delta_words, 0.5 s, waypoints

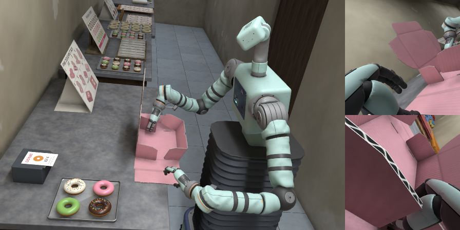R -4 860 1436, -25 97 6, -26 -1 -97, 0, tips 14 29 105, 18 39 104, 4 40 104. L 102 815 1013, -37 69 62, 61 68 -40, 43, tips 13 -12 104, 18 -67 105, 3 -68 105. Base. Camera 1676, 6 47 88, 99 -13 0

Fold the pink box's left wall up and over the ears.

R left 2 down 8 away 1 ccw 1 open 1t500518494i498491496m499498498 L right 52 down 95 near 9 tipaway 8 cw 1 tipleft 7 open 4t500502500i500498500m500499500 B500499500
